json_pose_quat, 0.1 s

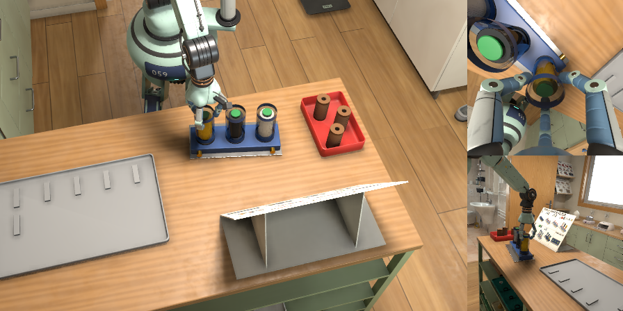R 408 197 140, 0 0 -100, 41 -91 0, 51, tips 0 -33 146, 28 17 146, -29 17 147. Base. Camera 1308 361 1276, -56 -5 -83, -10 99 1
{"arm": {"position": [0.408, 0.197, 0.140], "rotation": [0.000, -0.978, -0.208, -0.002], "gripper": 0.051, "thumb": [0.000, -0.033, 0.146], "index": [0.028, 0.017, 0.146], "middle": [-0.029, 0.017, 0.147]}, "base": [0.000, 0.000, 0.000]}

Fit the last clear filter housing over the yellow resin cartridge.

{"arm": {"position": [0.407, 0.198, 0.140], "rotation": [0.000, -0.998, 0.056, -0.002], "gripper": 0.036, "thumb": [0.000, -0.008, 0.135], "index": [-0.001, 0.001, 0.130], "middle": [0.002, -0.003, 0.130]}}
